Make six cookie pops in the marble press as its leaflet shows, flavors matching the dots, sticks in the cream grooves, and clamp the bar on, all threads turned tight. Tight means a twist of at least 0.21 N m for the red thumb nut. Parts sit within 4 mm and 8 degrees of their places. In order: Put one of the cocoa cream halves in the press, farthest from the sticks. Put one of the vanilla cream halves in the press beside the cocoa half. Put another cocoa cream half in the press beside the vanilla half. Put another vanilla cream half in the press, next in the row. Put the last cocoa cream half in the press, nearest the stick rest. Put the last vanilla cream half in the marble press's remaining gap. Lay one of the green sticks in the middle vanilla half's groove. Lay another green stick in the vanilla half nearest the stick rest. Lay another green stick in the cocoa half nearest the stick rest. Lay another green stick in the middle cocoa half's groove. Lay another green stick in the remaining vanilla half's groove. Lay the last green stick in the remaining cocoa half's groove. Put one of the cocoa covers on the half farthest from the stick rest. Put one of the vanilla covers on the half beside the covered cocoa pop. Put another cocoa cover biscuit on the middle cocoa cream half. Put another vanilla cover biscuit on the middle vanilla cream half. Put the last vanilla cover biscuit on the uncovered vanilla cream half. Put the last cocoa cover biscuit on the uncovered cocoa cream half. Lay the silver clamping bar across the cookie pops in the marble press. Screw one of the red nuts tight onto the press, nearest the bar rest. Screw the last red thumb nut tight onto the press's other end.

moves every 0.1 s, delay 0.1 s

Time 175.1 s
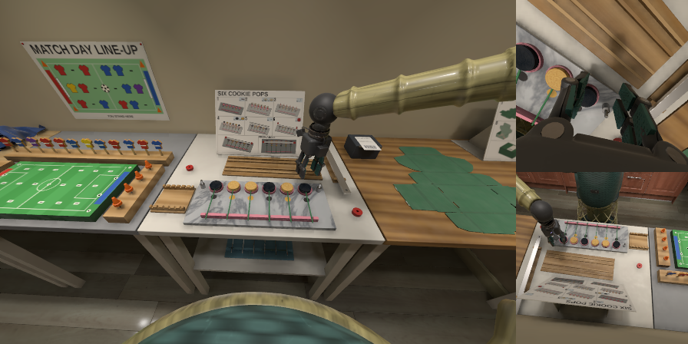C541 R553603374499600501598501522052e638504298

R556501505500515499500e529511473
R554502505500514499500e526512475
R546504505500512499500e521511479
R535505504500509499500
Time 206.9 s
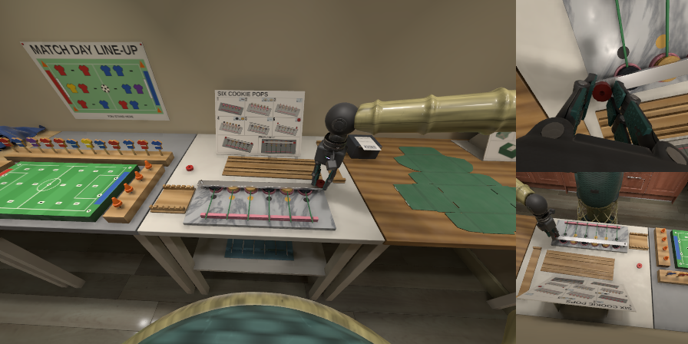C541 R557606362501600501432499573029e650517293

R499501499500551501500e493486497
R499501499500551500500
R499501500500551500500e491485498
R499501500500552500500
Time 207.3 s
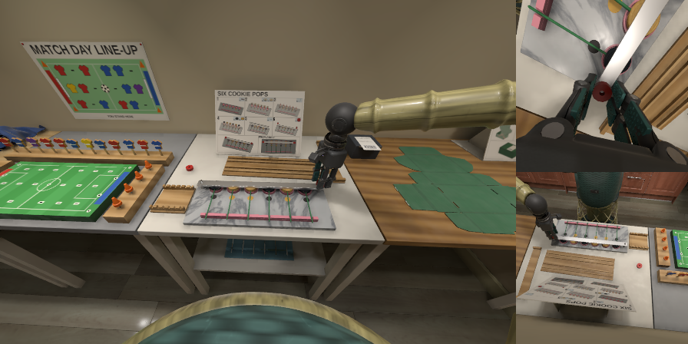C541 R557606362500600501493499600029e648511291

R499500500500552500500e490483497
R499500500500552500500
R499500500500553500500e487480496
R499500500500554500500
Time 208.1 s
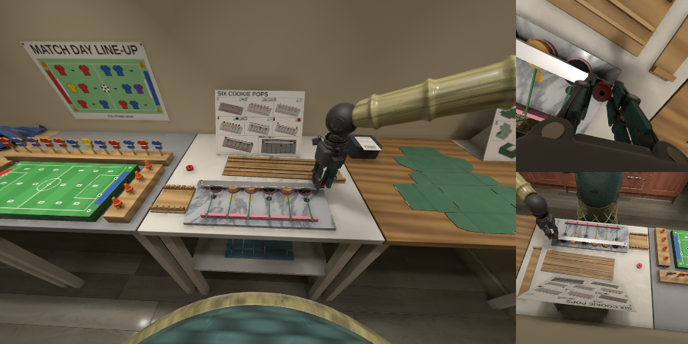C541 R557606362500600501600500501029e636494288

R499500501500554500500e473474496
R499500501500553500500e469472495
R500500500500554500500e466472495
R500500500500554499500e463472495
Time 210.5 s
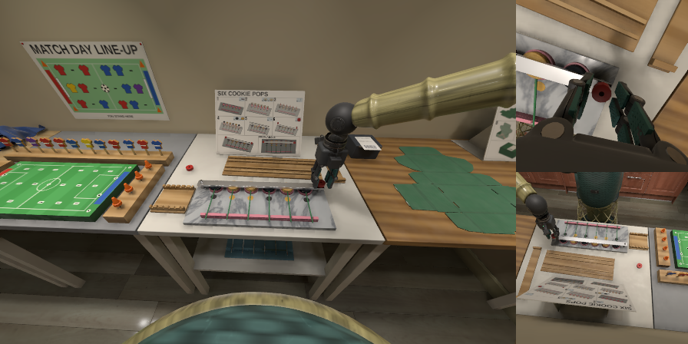C541 R557606362500600501600500508039e637495288

R499500500500448500500e516522504
R499500500500448500500
R499500500500448500500e513520504
R500500500500448500500
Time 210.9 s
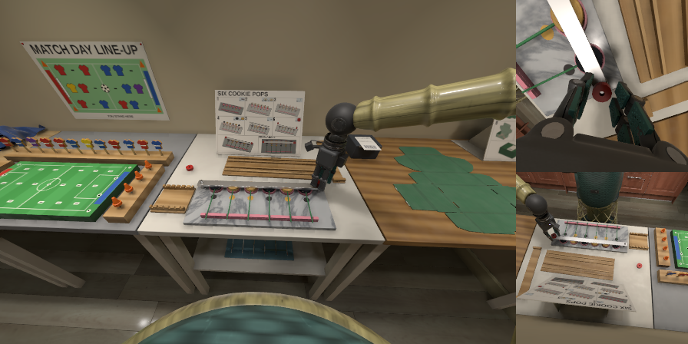C541 R557606362500600501563499578039e644505290

R500501500500448500500e510518504
R499500500500448500500
R499500500500448499500e509517504
R499500500500448500500
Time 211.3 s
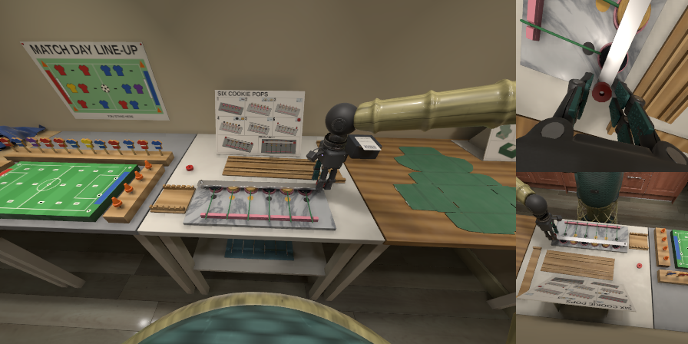C541 R557606362500600501488499599039e648512292

R500500500500448500500
R500500500500449500500e507514502
R499500499500449500500
R500500500500448500500e506514503
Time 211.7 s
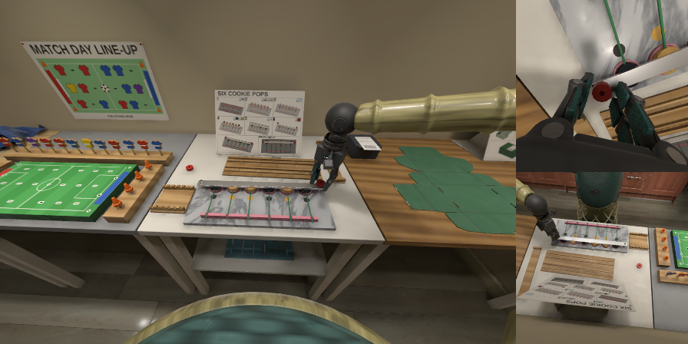C541 R557606362500600501415500552039e652520293

R500499500500448500500
R499500500500451500500
R499500500500460500500e503510502
R499500500500472500500
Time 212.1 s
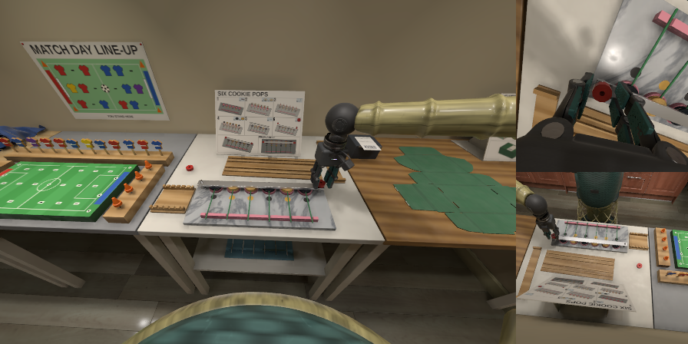C541 R557606362500600501402500479039e654525294

R500501500500486500500
hold
hold
hold
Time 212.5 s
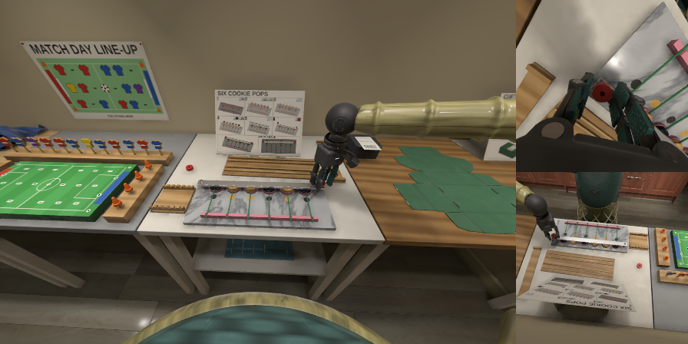C541 R557606362500600501408500461039e655526294

R500499500500510500487
R499499500500523500500
R499499499500536500500e498493499
R499500499500546500500
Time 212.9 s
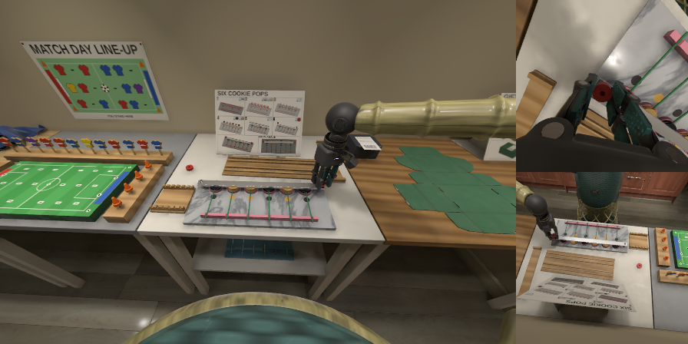C541 R557606362500600501403500477028e654524294

R499500500500551500500e496489498
R499500500500551500497
R499500500500551500500e495488497
R499500500500552500500
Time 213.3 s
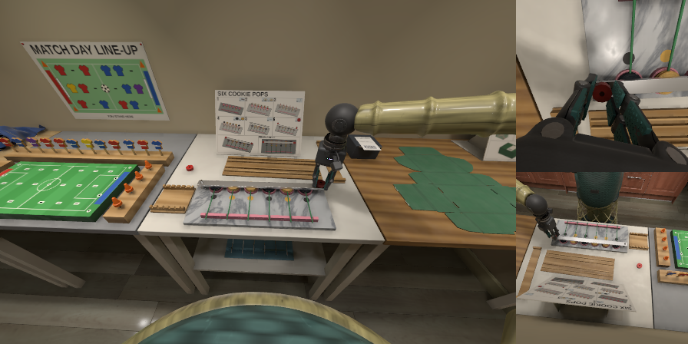C541 R557606362500600501413500549028e652520293

R499500500500552500500e494487497
R499500500500551500500
R499500500500551500500e494486497
R499500500500551500500
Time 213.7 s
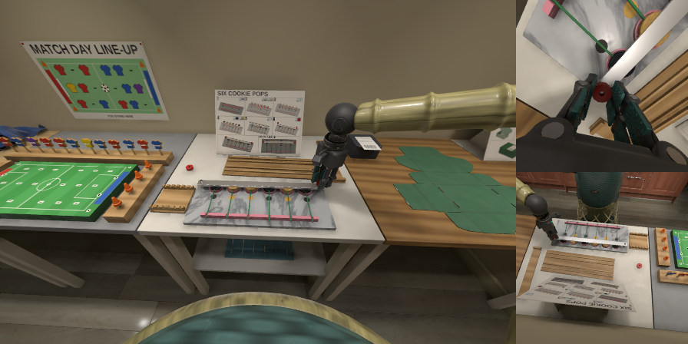C541 R557606362500600501474499597028e649514292

R499500500500552500500e491483497
R499500500500552500500
R499500500500551500500e489482497
R499500500500551500500
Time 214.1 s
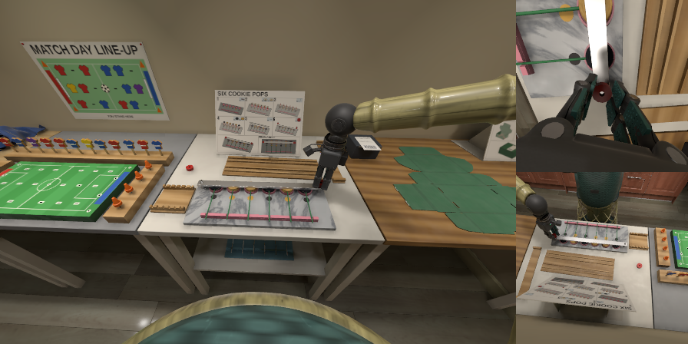C541 R557606362500600501550499586028e645506291

R499500500500552500500e486480496
R499500500500553500500
R499500500500553500500e482478496
R499500500500554500500
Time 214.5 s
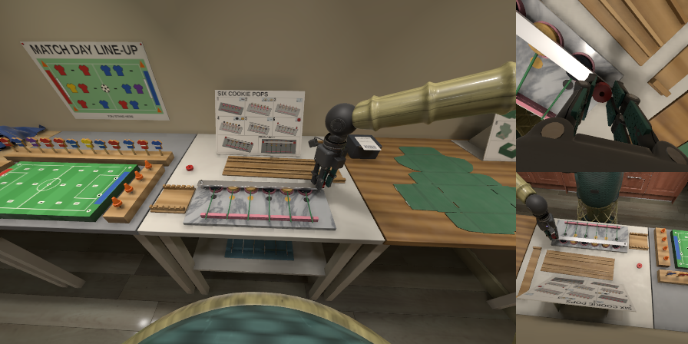C541 R557606362500600501597500524028e639497289

R499499500500554500500e477475495
R499499500500554500500e476475495
R499499500500554500500e472473495
R499499500500554500500e468472495
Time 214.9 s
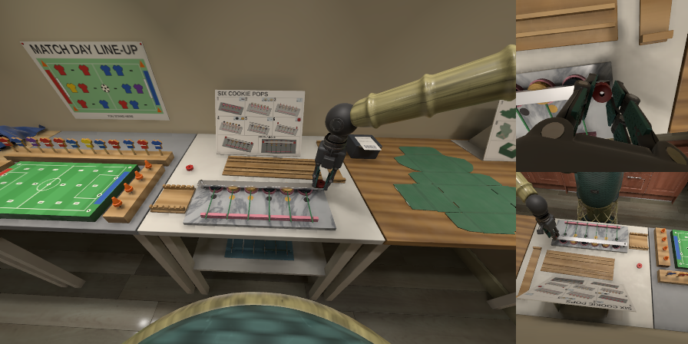C541 R557606362500600501583501445027e629487287

R499499500500554500500
R499499500500554500500e461472495
R499499500500550499500
R499499500500541500500e466480496
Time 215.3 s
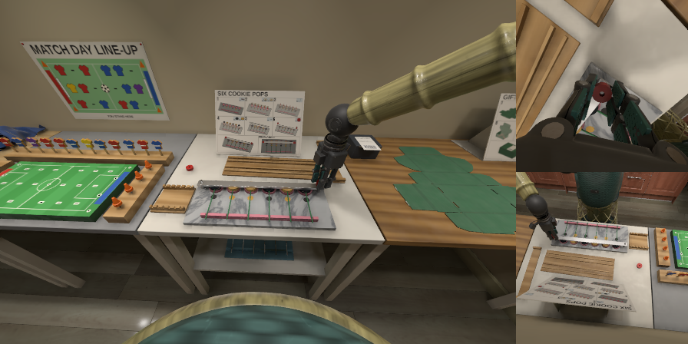C541 R557606362500600501506501400027e609472285

R499499500500528500500
R500499500500513500500
hold
hold
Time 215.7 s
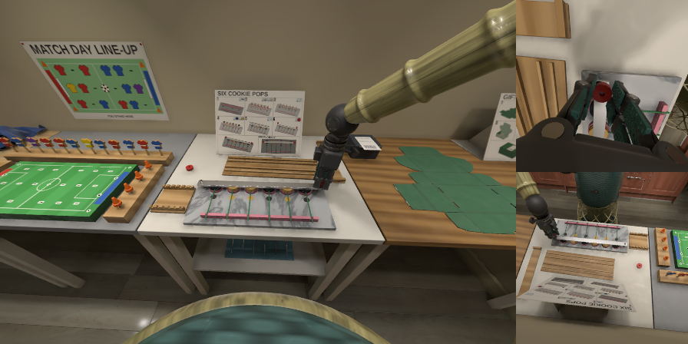C541 R557606362500600501472501404027e603468284

R500499500500494499511e507503500
R501499500500485499500
R501499500500468500500
R500500500500452500500e539523504
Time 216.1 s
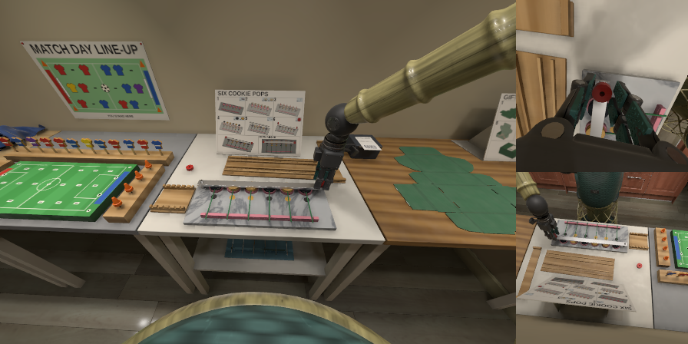C541 R557606362501600501488501401038e609471284

R500500500500446500500e543529506
R500501500500446500500e540530506
R499500500500446500500
R499500500500445500500e531529506
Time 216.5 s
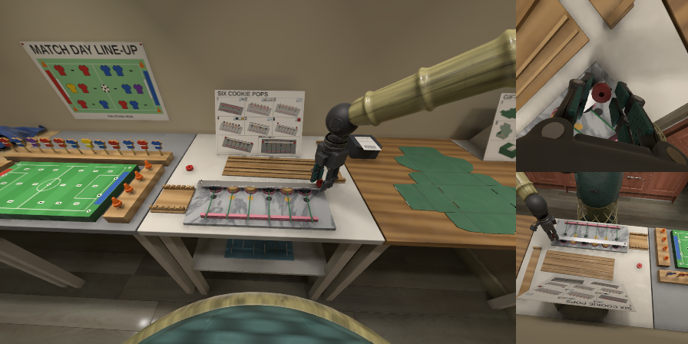C541 R557606362500600501564501424038e626484286

R499500499500445500500e529529506
R500501499500446500500e525528506
R499500500500445499500
R499500500500445499500e518525506
